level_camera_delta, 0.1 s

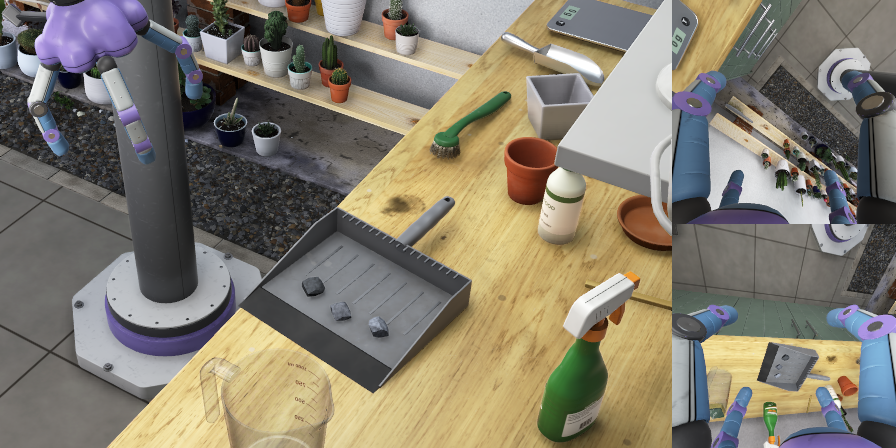R -251 702 1050, 22 97 7, 90 -23 38, 161, tips 0 -93 179, 88 0 179, 0 88 179, -88 0 179. L 202 737 1917, 0 100 0, -56 0 -83, 195, tips 0 110 179, 110 0 179, 0 -110 179, -110 0 179. Camera 970, 1 64 77, 100 -2 0

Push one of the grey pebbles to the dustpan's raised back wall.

R529484473508508478483t500508500i489500500m500489500r511500500 L500500500500500500500
